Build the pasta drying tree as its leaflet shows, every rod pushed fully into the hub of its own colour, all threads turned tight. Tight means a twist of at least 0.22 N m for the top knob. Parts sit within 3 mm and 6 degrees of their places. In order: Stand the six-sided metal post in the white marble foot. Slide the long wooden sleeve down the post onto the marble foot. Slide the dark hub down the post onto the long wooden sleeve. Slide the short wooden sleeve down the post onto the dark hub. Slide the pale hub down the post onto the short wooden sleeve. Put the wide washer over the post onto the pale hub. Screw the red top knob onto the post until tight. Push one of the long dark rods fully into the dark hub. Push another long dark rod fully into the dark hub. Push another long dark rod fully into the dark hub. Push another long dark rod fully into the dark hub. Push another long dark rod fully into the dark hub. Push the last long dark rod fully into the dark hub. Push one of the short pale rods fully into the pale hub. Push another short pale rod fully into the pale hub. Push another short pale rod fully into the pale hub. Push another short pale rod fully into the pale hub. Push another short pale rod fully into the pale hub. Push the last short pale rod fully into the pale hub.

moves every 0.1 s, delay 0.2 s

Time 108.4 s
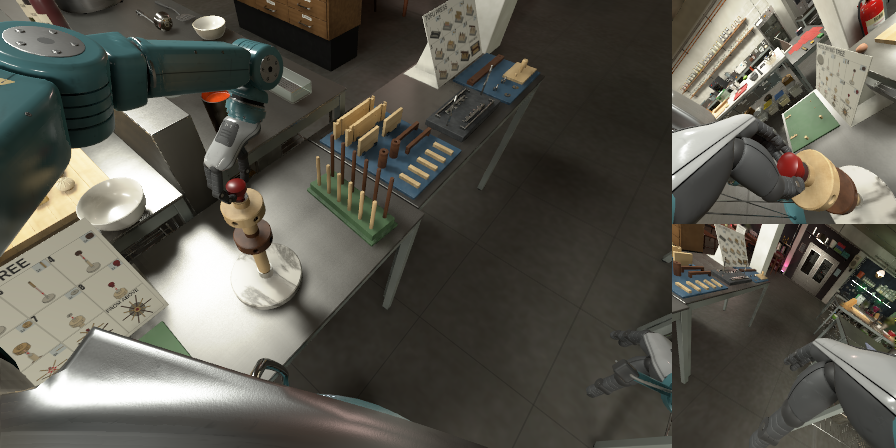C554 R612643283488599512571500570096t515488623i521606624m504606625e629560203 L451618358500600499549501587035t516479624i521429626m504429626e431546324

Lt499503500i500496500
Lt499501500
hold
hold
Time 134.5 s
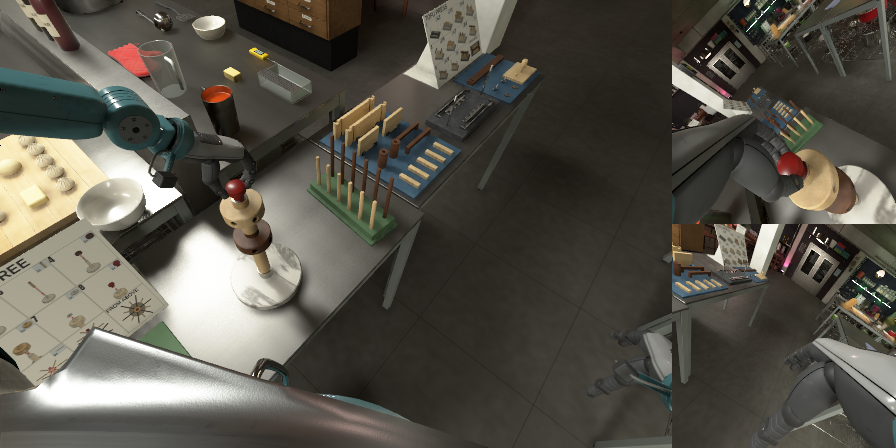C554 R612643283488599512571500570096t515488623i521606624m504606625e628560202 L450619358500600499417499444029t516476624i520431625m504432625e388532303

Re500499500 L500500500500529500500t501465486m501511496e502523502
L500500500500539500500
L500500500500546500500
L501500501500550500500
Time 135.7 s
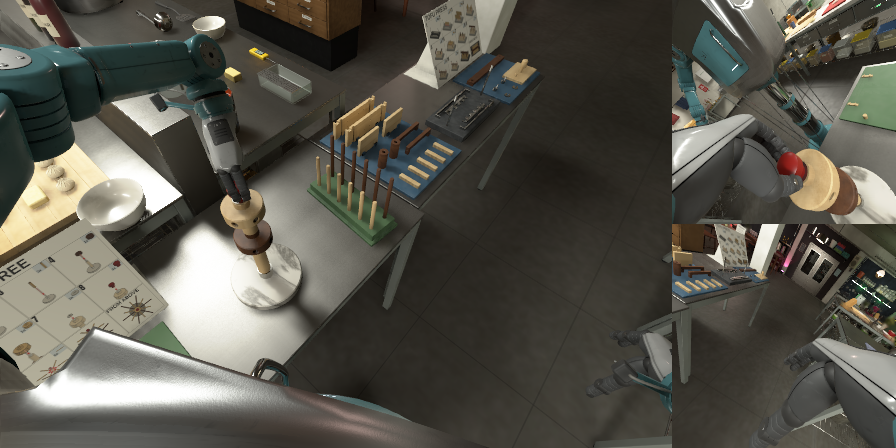C554 R612644283488599512571500570096t515488623i521606624m504606625e628560202 L451619357501600499461501592030t515476624i520431625m504432625e420548321

L500499501501501501500
hold
hold
hold
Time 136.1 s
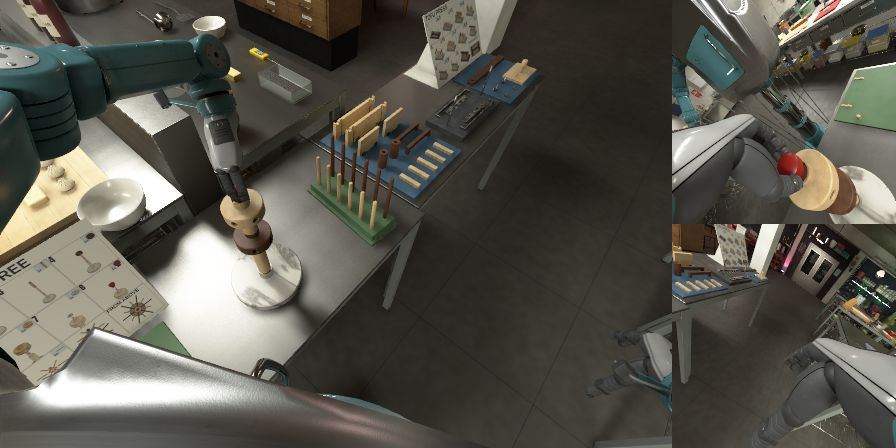C554 R612644283488599512571500570096t515488623i521606624m504606625e628560202 L451619358500600500463500593030t515476624i520431625m504432625e420548322

L500500500500514500500
L500500500500528500500
L501500500500533500500
L501499500500531500500e517494505
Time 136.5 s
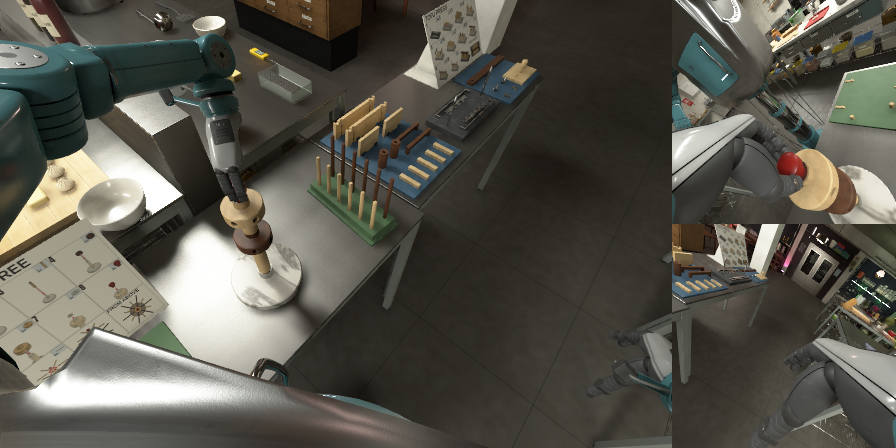C554 R612644283488599512571500570096t515488623i521606624m504606625e629560202 L451619358500600500481500598030t515476624i520431625m504432625e425548323

L500499500500520500500t500465487
L500499500500508500500
hold
Lt497465486i501526491
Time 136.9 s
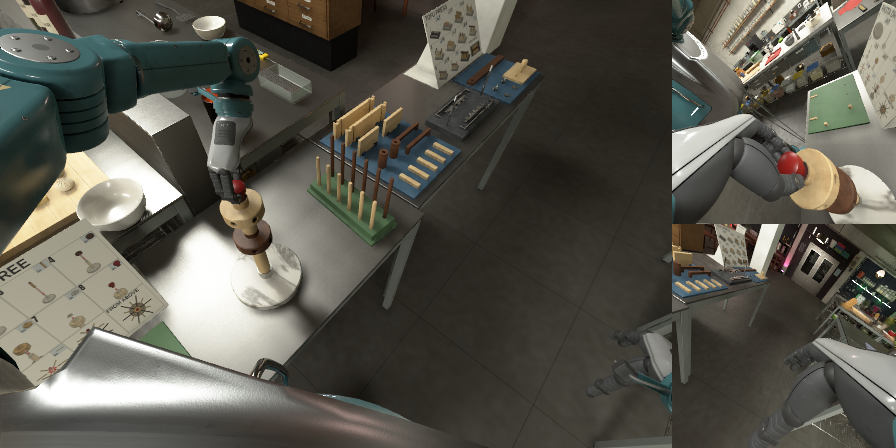C554 R612644283488599512571500570096t515488623i521606624m504606625e628560202 L451619358500600499511501599029t518476624i520431625m504432625e429547324

L500500500500504501500
L500500500500522500500
L500500500500538500500
L500499500500530500500
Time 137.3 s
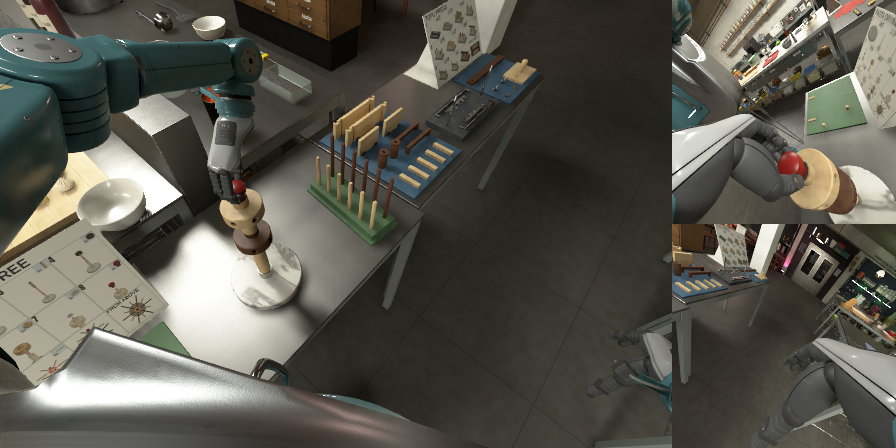C554 R612644283488599512571500570096t515488623i521606624m504606625e628560202 L451619358500600500523500597029t517476624i523431626m504432625e430547324

hold
L499500501500503500500
Lt494465486i498525491
hold
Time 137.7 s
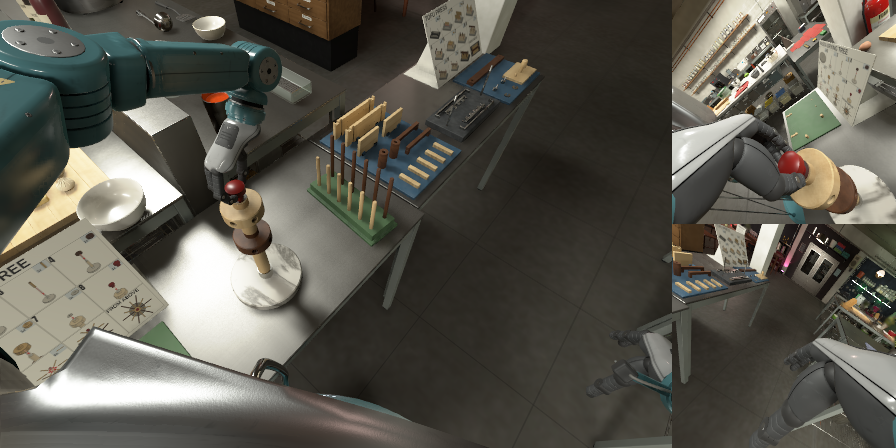C554 R612644283488599512571500570096t515488623i521606624m504606625e628560202 L451619358500600499547501588029t519476624i523431626m504433625e430546325

Lt495473491i498519494m500507497
Lt498491498i499507498m500503499
Lt501501500i500499500m501500500
Lt500501500i500499500m501499500
Lt499502500i500499500m501498500
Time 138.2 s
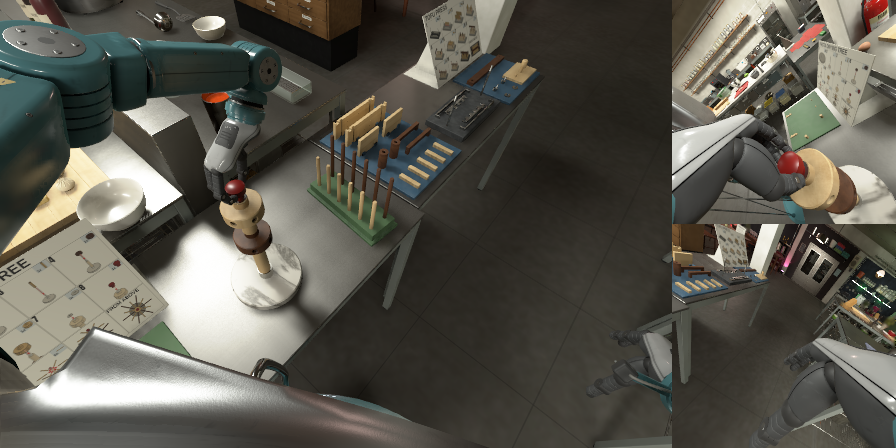C554 R612644283488599512571500570096t515488623i521606624m504606625e628560202 L451619358500600499547501588031t520477624i523429626m504432625e431546324

L500500500t499502500i500498500m500498500
Lt499505500i500495500m500495500
Lt497505500i499495500m500493500
Lt497503500i499497500
Lt497500500i499500500m500498500
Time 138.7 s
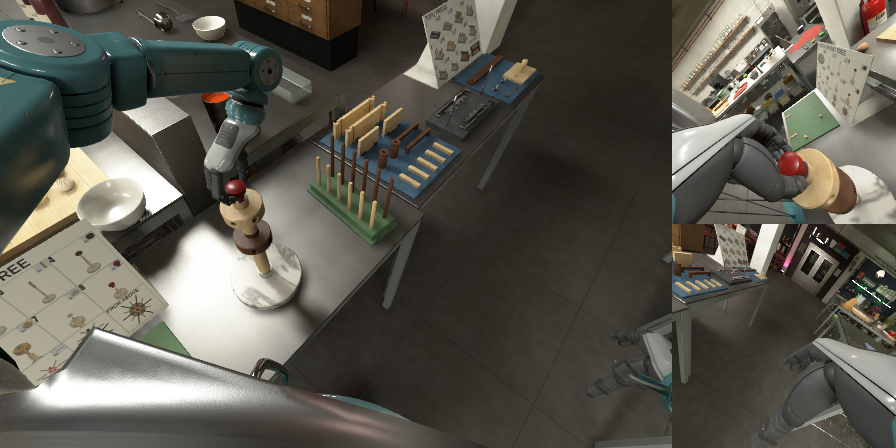C554 R612644283488599512571500570096t515488623i521606624m504606625e628560202 L451619358500600500548501588040t519481624i523425626m504428625e431545324

L500500500500496500500
L500500500500477500500
L500500500500457500500t499500500e493506498
L499500500500448500500
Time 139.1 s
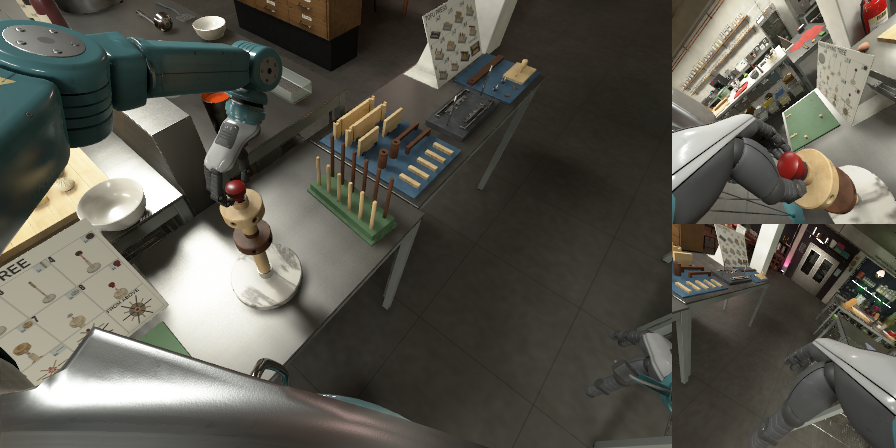C554 R612644283488599512571500570096t515488623i521606624m504606625e628560202 L451619358500600500542500591043t516482624i522424626m504424625e430547324

L499500500500446500500
L499500500500446500500e462500490
L500500500500446500500
L500500500500446500500
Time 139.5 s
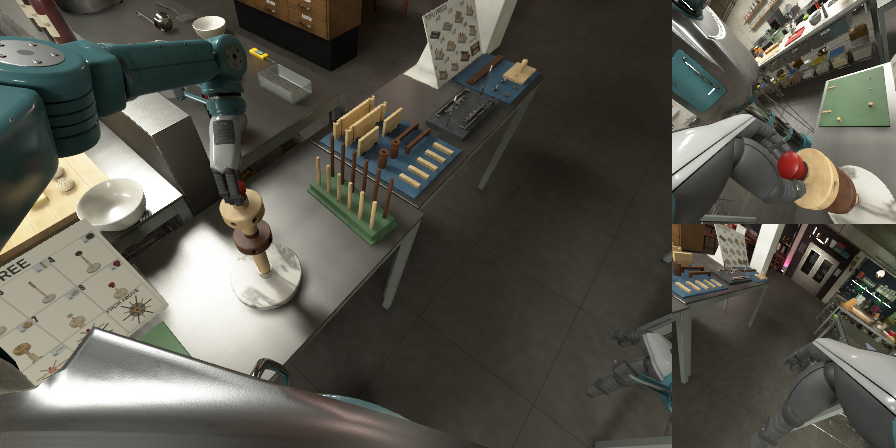C554 R612644283488599512571500570096t515488623i521606624m504606625e628560202 L450619358499600500467500595043t515483624i522424626m504424625e419548321

L500499500501445500500e448492474
L500500499501445499500
L500499499501449499500
L501499499500468499500
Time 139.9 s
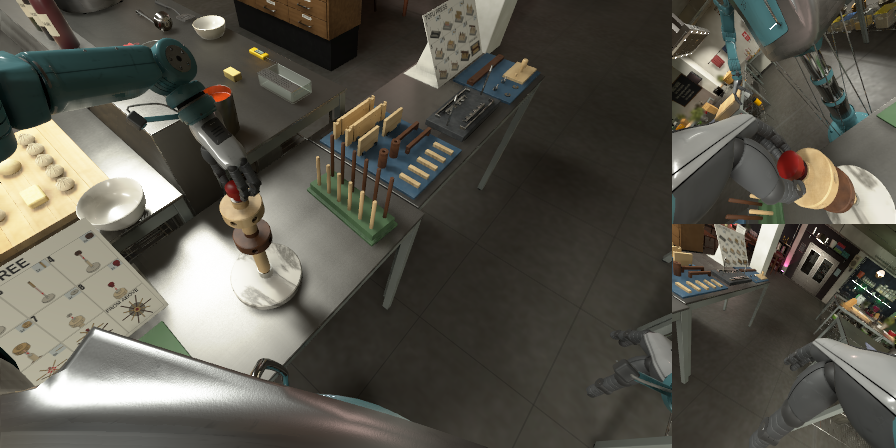C554 R612643283488599512571500570096t515488623i521606624m504606625e628560202 L450619358498600500409499541043t515483624i522424626m504424625e399545311

hold
hold
hold
Lt500497500i499504500m500503500
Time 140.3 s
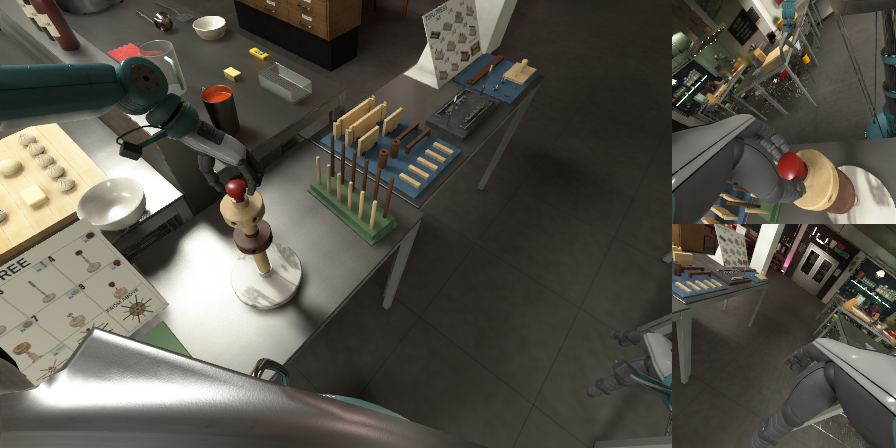C554 R612643283488599512571500570096t515488623i521606624m504606625e628560202 L451618358499600499400499504043t515483624i522424626m504424625e392544307

Lt500495500i499506500m500505500
Lt500495500i500507500m500505500
Lt500496500i500507500m500505500
Lt500501500i500502500m500505500
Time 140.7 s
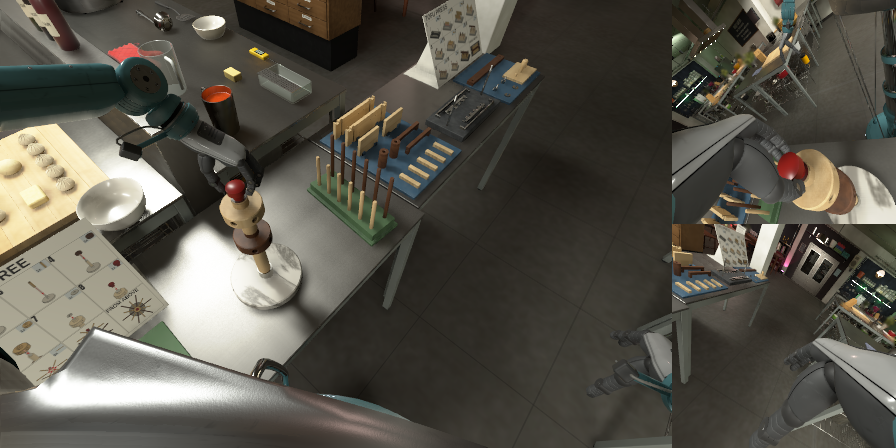C554 R612643283488599512571500570096t515488623i521606624m504606625e629560203 L451618358500600499400500504036t515480624i521429626m504428625e392544307

Li500501499m500505500
Lm500505500
Lt500491498i500508498m500502499
Lt502476494i499517496m500505497
